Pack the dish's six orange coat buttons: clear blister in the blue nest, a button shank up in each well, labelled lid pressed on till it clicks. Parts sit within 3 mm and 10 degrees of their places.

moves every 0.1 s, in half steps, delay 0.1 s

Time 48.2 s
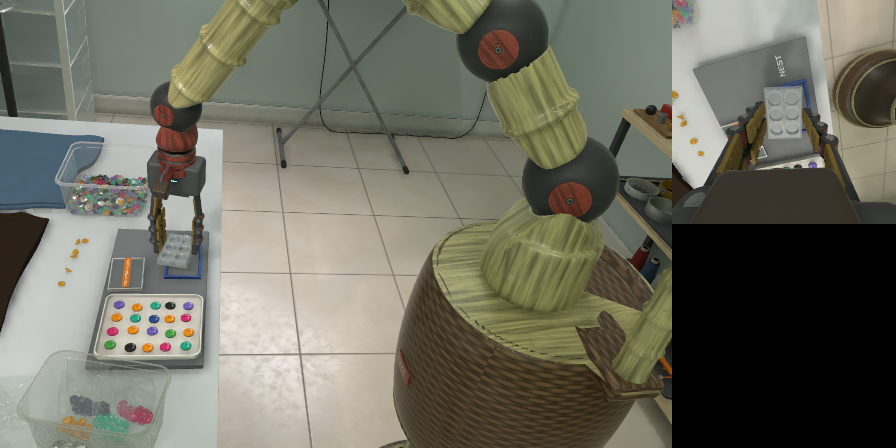C534 R452678483500600501600500498053e516528462

R516508494500476500500
R509502496500488500500
hold
hold
hold
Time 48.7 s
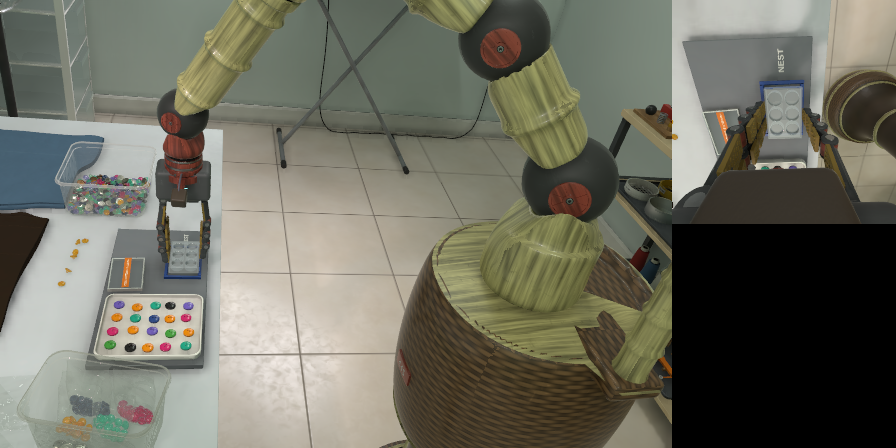C534 R454680482501600501599499514053e516528462

R500500500
R498506501501502502500
R498508501
R503508501
hold
hold
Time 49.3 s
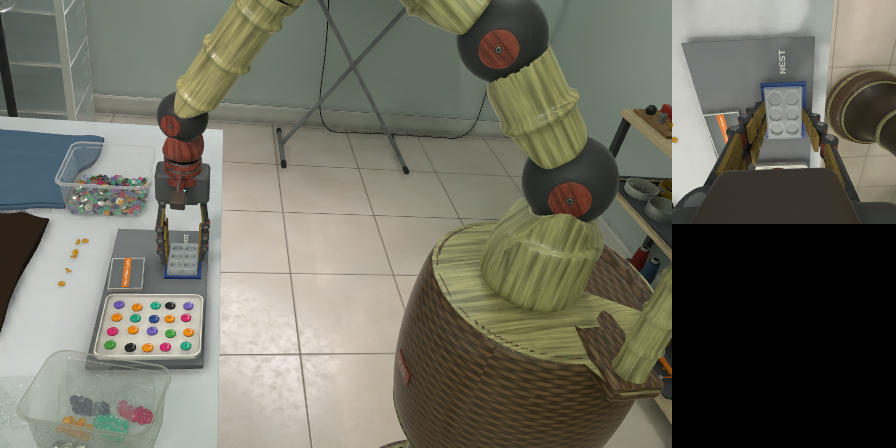C534 R454681482500600500599500513053e515529462

hold
R503500498
R504500495500498500500
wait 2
R503498498
hold
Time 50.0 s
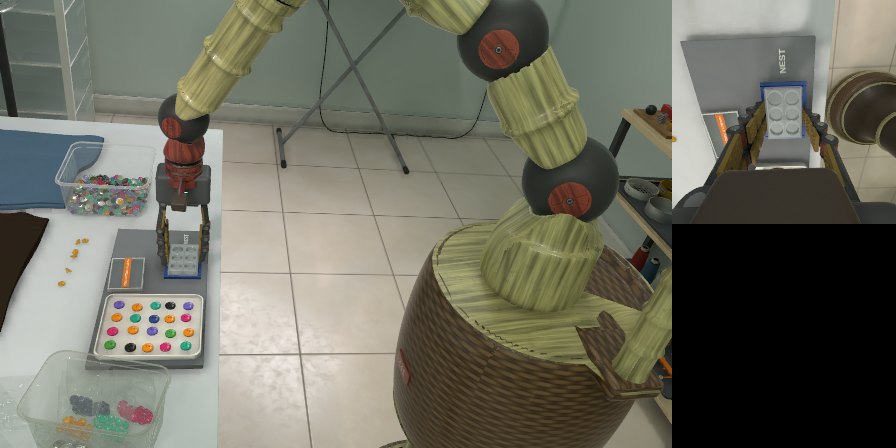C534 R454682482500600501599500514053e515529462

hold
R503498498
R503498498500500500514
R503500498500500500509
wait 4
R502492499
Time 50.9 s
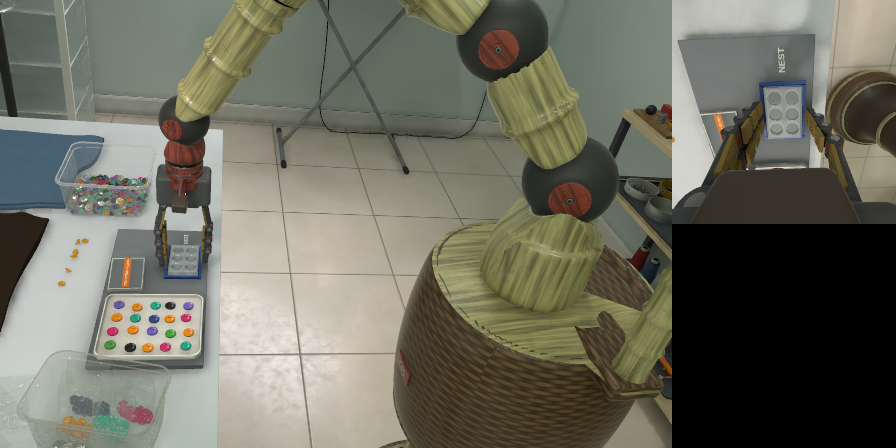C534 R454682482500600501599500514062e515529462

R502484499
R501476494
R494470470500496500500
R486470440500492500460
R476474406502490499460
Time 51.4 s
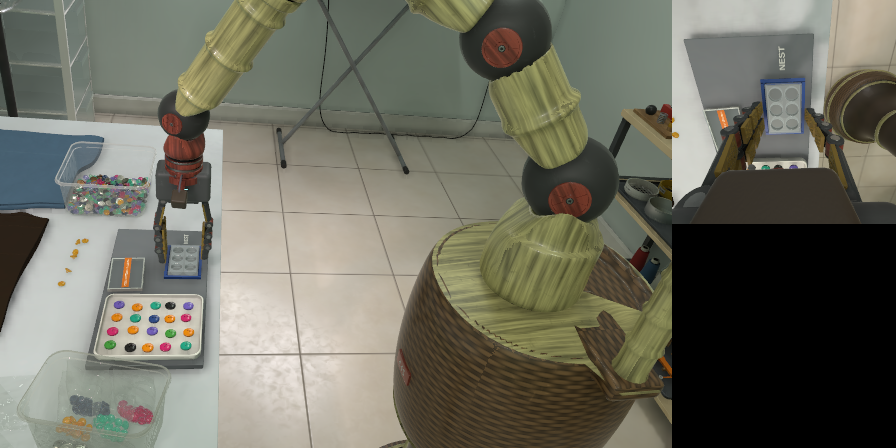C534 R454679480500600500599500515062e516527461

R471484385502488499460
R467490375500486500500
R469494374498486501460
R473498383497488499460
R477504400497490499467
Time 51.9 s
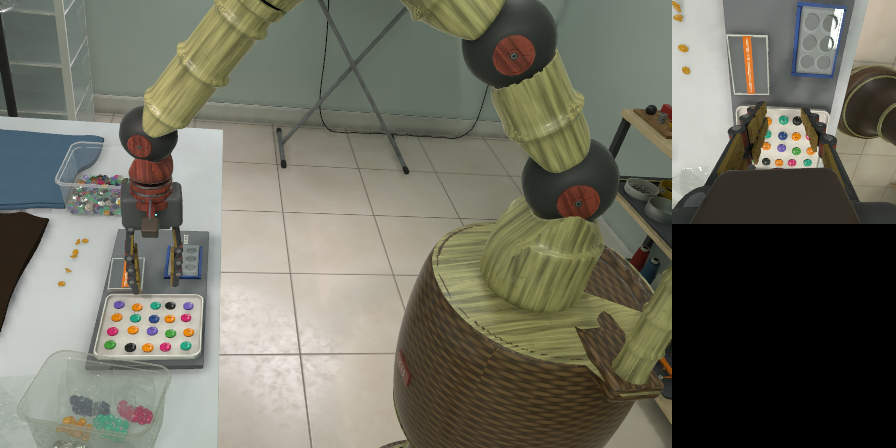C534 R446676452500600502597499525046e514526444

R484508429498492501500
R490510456
R497504481
hold
hold
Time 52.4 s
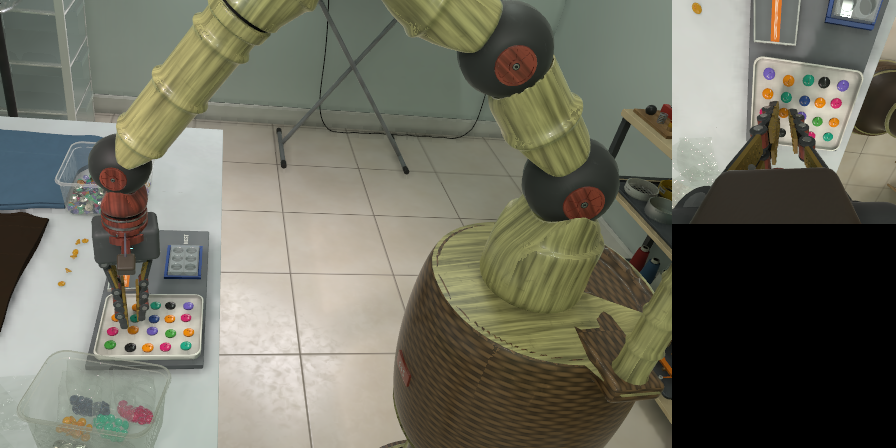C534 R442678435500600502595499531013e511529435

R501498502
hold
hold
hold
hold
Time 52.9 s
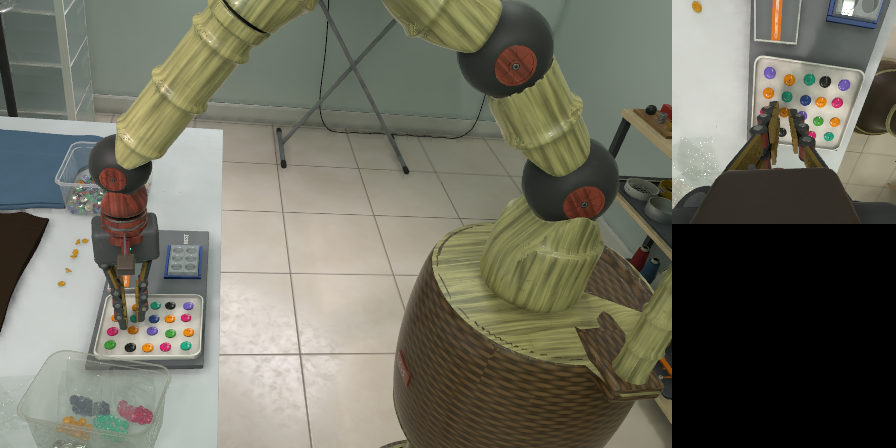C534 R442678435500600501595500531013e511529435

hold
hold
hold
R501496502
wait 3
R503510501
R503522501
R506524501
